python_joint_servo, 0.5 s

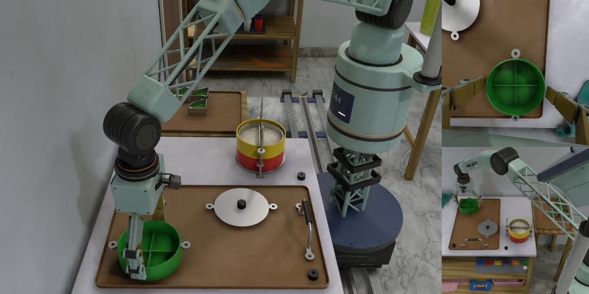R joints -24 65 58 0 57 -126, 968 413 44, 0 0 -100, 51 86 0, 168. Torso joints 149. Base. Camera 1088 1148 867, -31 -75 -59, -92 38 0
arm.servo_j([-0.414, 1.143, 1.016, 0.002, 0.987, -2.193])
arm.gripper.move(0.168)
torso.move(0.149)
base.move(0.000, 0.000, 0.000)

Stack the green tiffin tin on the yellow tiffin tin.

arm.servo_j([-0.414, 1.143, 1.017, 0.001, 0.985, -2.193])
arm.gripper.move(0.138)
